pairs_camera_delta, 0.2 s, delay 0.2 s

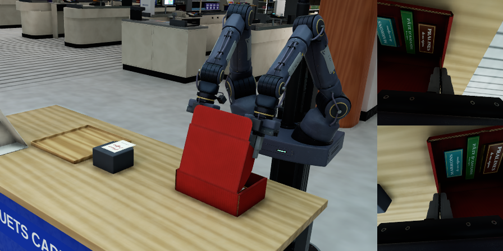R 29 35 1486, -23 97 10, 74 24 -63, 2. L 210 92 1348, -23 97 9, 80 24 -54, 2. Base. Camera 702, 5 -94 -32

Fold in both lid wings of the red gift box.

R: position x=+21 y=+36 z=+41 rotation rx=-17.7 ry=-6.3 rz=+13.7 grip=-2 | L: position x=+21 y=+35 z=+42 rotation rx=-18.3 ry=-4.6 rz=+13.8 grip=-2 | base forward=+0 left=+0 turn_left=+0.0
